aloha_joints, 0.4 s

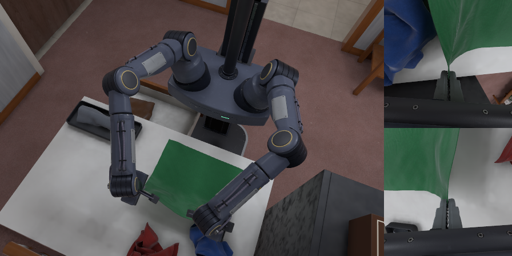R joints 5 69 25 53 -41 82 -65, 589 -138 917, -24 1 -97, 97 0 -24, 2. L joints 7 73 32 53 -66 93 -61, 591 202 917, -22 35 -91, -97 0 24, 2. Torso joints 589. Base. Camera 800 98 1940, -45 -13 -88, -36 93 5
[0.114, 1.269, 0.564, 0.917, -1.149, 1.627, -1.068, 0.02, 0.088, 1.211, 0.444, 0.923, -0.713, 1.437, -1.141, 0.02, 0.589, 0.000, 0.000, 0.000]

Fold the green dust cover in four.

[0.142, 1.202, 0.569, 1.062, -1.158, 1.559, -0.981, 0.00, 0.109, 1.135, 0.445, 1.076, -0.728, 1.336, -1.085, 0.00, 0.589, 0.000, 0.000, 0.000]
